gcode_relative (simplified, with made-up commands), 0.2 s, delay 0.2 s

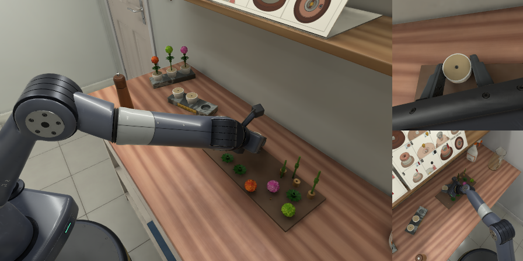R 698 375 44, 39 67 -64, 86 -50 0, 43. Base. Camera 653 -194 568, -17 73 -66, 98 19 -4

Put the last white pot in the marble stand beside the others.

G91 G1 X-23.2 Y22.4 Z9.7 A-0.1 B0.0 C1.3 S40.1
